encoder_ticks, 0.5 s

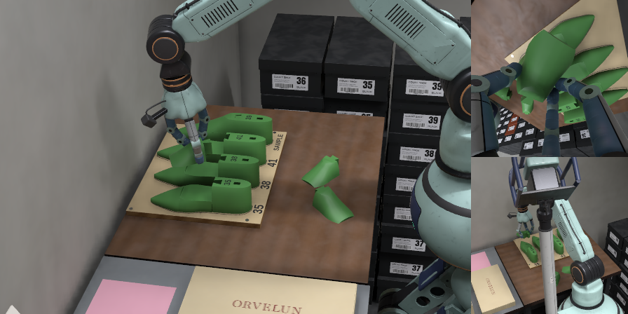R joints -10 33 80 -5 67 77, 523 83 971, -12 -8 -99, 44 -90 2, 36, tips 0 -49 147, 8 13 148, -9 12 148. Torso joints 265. Base. Camera 113 1403 1858, 20 -81 -56, -98 -21 -4
1929,2424,2955,1988,2809,2920,36,0,-49,147,8,13,148,-9,12,148,265,0,0,2048

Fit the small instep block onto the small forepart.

1968,2440,3027,2028,2728,3151,22,0,-15,138,2,-9,140,-4,-9,141,265,0,0,2048
